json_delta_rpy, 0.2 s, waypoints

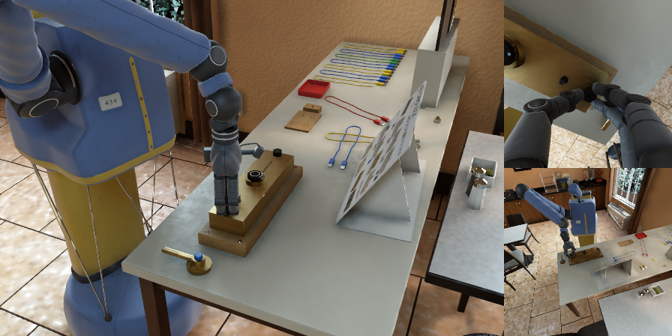R 676 -92 109, 0 0 -100, 67 -74 0, 12, tips 0 -18 176, 15 16 177, -15 16 178. Base. Camera 1390 -781 816, -58 63 -52, 74 67 -1

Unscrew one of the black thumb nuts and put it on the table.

{"arm": {"position": {"x": -0.5, "y": -1.1, "z": 0.9}, "rotation": {"roll": 0.1, "pitch": 0.0, "yaw": 23.9}, "grip": 0.00, "thumb": {"thumb_x": 0.0, "thumb_y": 14.0, "thumb_z": -5.8}, "index": {"index_x": 0.0, "index_y": -8.9, "index_z": -3.5}, "middle": {"middle_x": 0.0, "middle_y": -10.3, "middle_z": -3.8}}}
